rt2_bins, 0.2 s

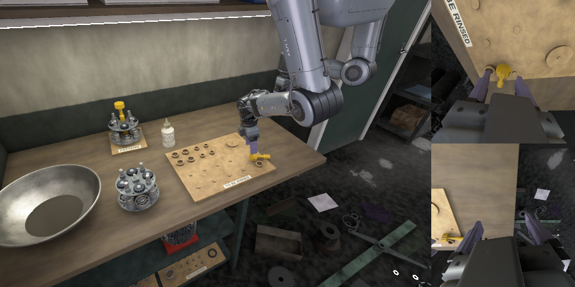R 273 -281 1001, 0 0 -100, 0 -100 0, 94. L 159 47 914, -10 -17 -98, 88 -47 0, 56. Base. Camera -345 695 1519, 60 -53 -60, -63 -77 4

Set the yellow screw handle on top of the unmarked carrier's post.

0 128 128 128 128 128 128 0 127 125 126 128 128 128 104 128 128 128
